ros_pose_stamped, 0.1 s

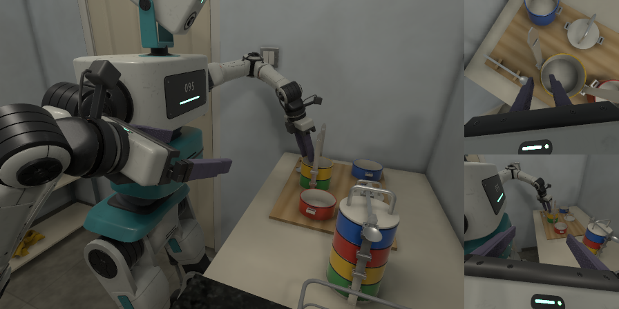R 267 -212 329, 16 93 -33, 95 -23 -18, 128. L 432 372 115, 31 22 -93, 60 -80 1, 39. Base. Camera 484 -606 507, -32 87 -38, 94 35 1
right_pose: {position: {x: 0.2668, y: -0.2116, z: 0.3294}, orientation: {x: -0.674, y: -0.461, z: -0.404, w: 0.412}}
right_gripper: {position: 0.1280}
left_pose: {position: {x: 0.4324, y: 0.3724, z: 0.1150}, orientation: {x: -0.931, y: -0.310, z: -0.184, w: 0.058}}
left_gripper: {position: 0.0395}
base: {forward: 0.0000, left: 0.0000, turn_left: 0.000}

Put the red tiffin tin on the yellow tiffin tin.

right_pose: {position: {x: 0.2668, y: -0.2119, z: 0.3293}, orientation: {x: -0.674, y: -0.461, z: -0.405, w: 0.411}}
left_pose: {position: {x: 0.4199, y: 0.3459, z: 0.1400}, orientation: {x: -0.935, y: -0.302, z: -0.180, w: 0.056}}
